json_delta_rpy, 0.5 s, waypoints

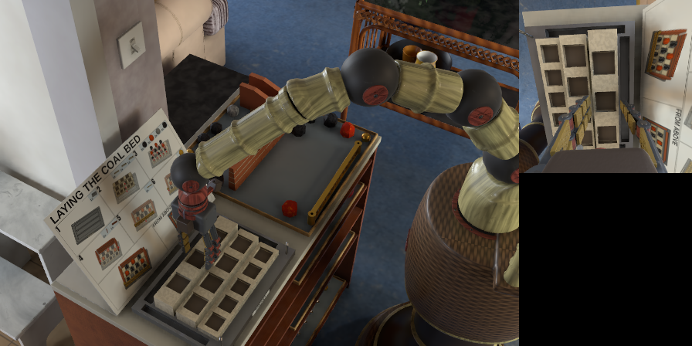R 686 279 84, -1 0 -100, 97 -25 -1, 62. Base. Camera 297 1135 1369, 18 -65 -73, -96 -28 1

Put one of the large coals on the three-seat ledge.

{"arm": {"position": {"x": -39.0, "y": -99.4, "z": 41.7}, "rotation": {"roll": 0.0, "pitch": 0.0, "yaw": -11.2}}, "base": {"forward": 0.1, "left": 0.0, "turn_left": 0.0}}
